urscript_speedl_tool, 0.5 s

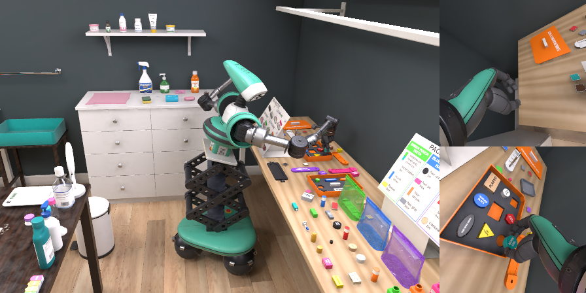R 676 888 1936, 17 97 -16, 1 16 99, 27, tips 15 25 124, 24 66 126, 6 68 125, -10 43 56, -22 42 51. L 255 748 2535, 1 100 0, -87 1 -50, 22, tips 15 -29 125, 24 -65 126, 7 -66 125, -10 -40 66, -21 -39 59. Base. Camera 953, 1 42 91, 100 -2 0

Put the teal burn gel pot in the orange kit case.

speedl(in_tool([0.004, 0.008, 0.017, -0.02, -0.02, -0.01]), a=5) # right
rq_move(222) # right
set_thumb([0.000, 0.000, 0.000]) # right
set_index([0.000, 0.000, 0.000]) # right
set_middle([0.000, 0.000, 0.000]) # right
set_ring([0.000, 0.000, 0.000]) # right
set_little([0.000, 0.000, 0.000]) # right
speedl(in_tool([0.000, 0.000, 0.000, 0.00, 0.00, 0.00]), a=5) # left
rq_move(196) # left
set_thumb([0.000, 0.000, 0.000]) # left
set_index([0.000, 0.000, 0.000]) # left
set_middle([0.000, 0.000, 0.000]) # left
set_ring([0.000, 0.000, 0.000]) # left
set_little([0.000, 0.000, 0.000]) # left
set_base([0.000, 0.000, 0.000])
